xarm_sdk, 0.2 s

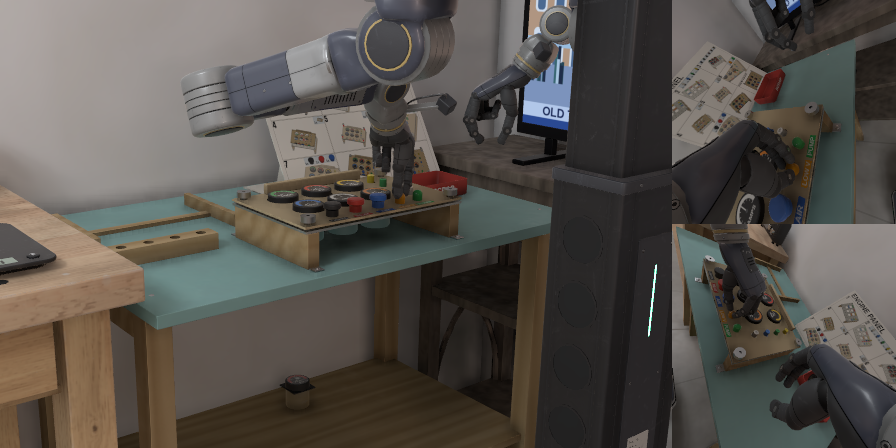R 376 -270 173, 0 0 -100, 77 64 0, 25, tips 15 27 124, 24 67 125, 6 66 125, -10 40 66, -21 39 59. L 385 -55 100, 1 0 -100, -64 77 0, 5, tips 14 -37 124, 24 -57 125, 6 -57 126, -10 -40 66, -22 -39 59. Base. Camera -841 1024 500, 76 -58 -27, -61 -80 1
right.set_servo_cartesian([376.2, -269.7, 173.3, -180.0, -0.1, 129.6])
right.set_gripper_position(218)
right.move_thumb(15.3, 27.1, 124.4)
right.move_index(23.8, 67.1, 125.3)
right.move_middle(6.2, 66.3, 125.2)
right.move_ring(-9.9, 40.2, 65.9)
right.move_little(-21.4, 39.3, 59.5)
left.set_servo_cartesian([385.4, -54.7, 100.5, -179.8, 0.3, -140.3])
left.set_gripper_position(45)
left.move_thumb(14.2, -36.9, 124.3)
left.move_index(23.7, -56.5, 125.3)
left.move_middle(6.0, -57.4, 126.1)
left.move_ring(-10.3, -40.4, 65.6)
left.move_little(-21.7, -39.1, 59.4)
base.move(0.0, 0.0, 0.0)

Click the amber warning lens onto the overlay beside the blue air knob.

right.set_servo_cartesian([376.5, -269.9, 173.1, -179.9, -0.1, 129.6])
right.move_thumb(15.4, 27.9, 124.4)
right.move_index(23.6, 67.7, 125.1)
right.move_middle(6.2, 66.4, 125.2)
right.move_ring(-10.0, 40.1, 65.8)
right.move_little(-21.2, 39.3, 59.3)
left.set_servo_cartesian([384.0, -54.1, 89.2, -180.3, 0.2, -140.3])
left.set_gripper_position(34)
left.move_thumb(14.8, -36.9, 124.2)
left.move_index(23.8, -56.2, 125.0)
left.move_middle(6.1, -56.3, 125.7)
left.move_ring(-10.3, -40.3, 65.6)
left.move_little(-21.3, -38.3, 58.7)
base.move(-0.1, 0.0, 0.0)
